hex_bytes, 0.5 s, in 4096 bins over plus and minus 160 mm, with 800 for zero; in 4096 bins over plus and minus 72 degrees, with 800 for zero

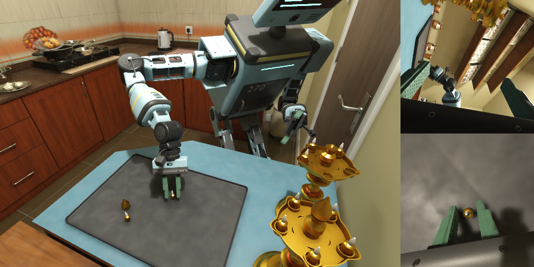R -100 547 452, 3 88 -47, -100 1 -5, 28. L 361 456 697, -56 -21 -80, 25 -96 8, 110. Base. Camera 578, -1 56 83, 100 1 0

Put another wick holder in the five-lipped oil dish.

8008048027FD801808FF3800800800800800800000800800800
